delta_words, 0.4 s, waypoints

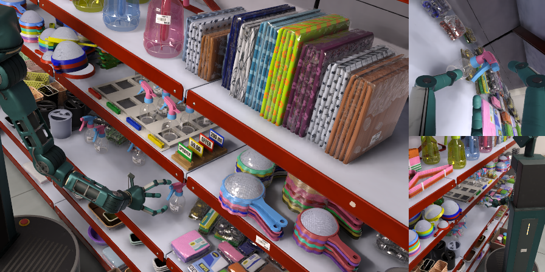R -25 1208 1338, 88 24 41, 48 -48 -73, 86, tips 0 -40 152, 63 37 152, -36 21 152. Base. Camera 1315, 6 56 83, 99 -12 0

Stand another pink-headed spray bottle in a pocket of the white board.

R right 43 away 38 tipaway 0 open 1t500500500i501500500m500500500 B500500500
